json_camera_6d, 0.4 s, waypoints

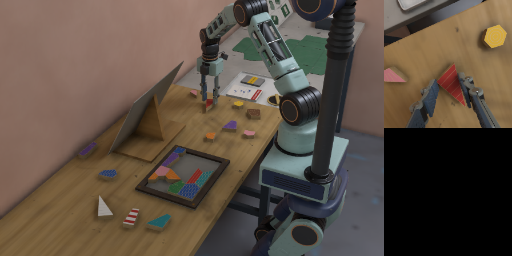R 76 -130 2149, 2 84 54, 82 29 -48, 42. Base. Camera 1086, -1 -84 -54
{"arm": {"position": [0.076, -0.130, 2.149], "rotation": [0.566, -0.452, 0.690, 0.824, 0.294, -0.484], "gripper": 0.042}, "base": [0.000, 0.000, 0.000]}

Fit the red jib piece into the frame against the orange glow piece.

{"arm": {"position": [0.070, -0.114, 2.069], "rotation": [0.755, -0.360, 0.547, 0.655, 0.395, -0.644], "gripper": 0.036}, "base": [0.000, 0.000, 0.000]}
